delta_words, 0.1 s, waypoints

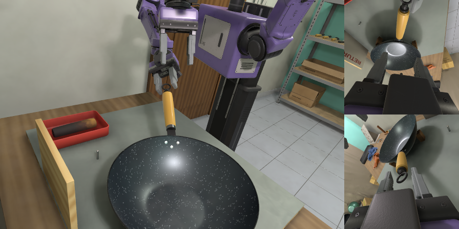R 29 287 664, 15 34 -93, -81 57 8, 42. L 41 174 584, 13 92 -38, 99 -9 13, 60. Base. Camera 463, 8 50 86, 99 -16 0

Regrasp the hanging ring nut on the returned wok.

R right 1 up 1 tipnear 8 ccw 20 tipleft 53 L right 0 tipaway 0 B500500500
